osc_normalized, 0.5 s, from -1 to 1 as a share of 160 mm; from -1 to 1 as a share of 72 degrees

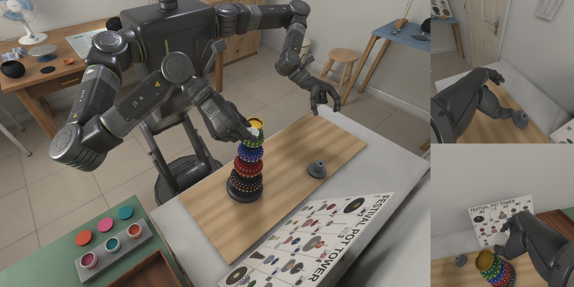R 484 -72 1132, 31 65 -70, 90 -43 0, 21, tips 15 22 124, 15 70 125, 6 45 63, -10 43 56, -22 42 51. L 477 336 997, 69 -29 -67, -38 -92 0, 70, tips 15 -4 125, 24 -89 126, 6 -89 126, -10 -40 66, -21 -39 59. Base. Camera 749 -382 1515, -55 41 -73, 61 79 -1

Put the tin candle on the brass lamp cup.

[-0.202, 0.276, 0.010, 0.001, 0.000, 0.059, 0.89, 0.000, 0.000, 0.000, 0.000, 0.000, 0.000, 0.000, 0.000, 0.000, 0.000, 0.000, 0.000, 0.000, 0.000, 0.000, 0.001, 0.002, -0.001, 0.000, 0.000, 0.000, -0.46, 0.000, 0.000, 0.000, 0.000, 0.000, 0.000, 0.000, 0.000, 0.000, 0.000, 0.000, 0.000, 0.000, 0.000, 0.000, 0.000, 0.000, 0.000]
